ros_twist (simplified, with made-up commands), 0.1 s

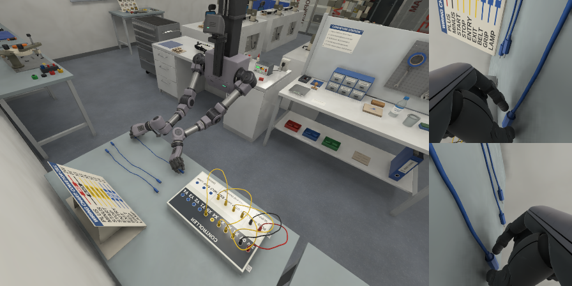R 720 -227 18, 7 -71 -71, 97 -12 21, 11, tips 15 28 124, 22 65 125, 5 44 74, -11 40 66, -27 38 60. L 717 232 18, 7 71 -70, -97 -12 -22, 11, tips 15 -28 124, 22 -65 125, 5 -43 74, -11 -40 66, -27 -37 60. Base. Camera 1195 801 936, -59 -42 -68, -63 78 6

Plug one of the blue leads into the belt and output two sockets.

right_twist: {linear: {x: 0.000, y: 0.000, z: 0.000}, angular: {x: 0.00, y: 0.00, z: 0.00}}
right_gripper: {position: 0.011}
right_thumb: {thumb_x: 0.000, thumb_y: 0.000, thumb_z: 0.000}
right_index: {index_x: 0.000, index_y: 0.000, index_z: 0.000}
right_middle: {middle_x: 0.000, middle_y: 0.000, middle_z: 0.000}
right_ring: {ring_x: 0.000, ring_y: 0.000, ring_z: 0.000}
right_little: {little_x: 0.000, little_y: 0.000, little_z: 0.000}
left_twist: {linear: {x: -0.002, y: 0.000, z: -0.006}, angular: {x: 0.00, y: 0.00, z: 0.00}}
left_gripper: {position: 0.011}
left_thumb: {thumb_x: 0.000, thumb_y: 0.000, thumb_z: 0.000}
left_index: {index_x: 0.000, index_y: 0.000, index_z: 0.000}
left_middle: {middle_x: 0.000, middle_y: 0.000, middle_z: 0.000}
left_ring: {ring_x: 0.000, ring_y: 0.000, ring_z: 0.000}
left_little: {little_x: 0.000, little_y: 0.000, little_z: 0.000}
cmd_vel: {linear: {x: 0.000, y: 0.000}, angular: {z: 0.00}}
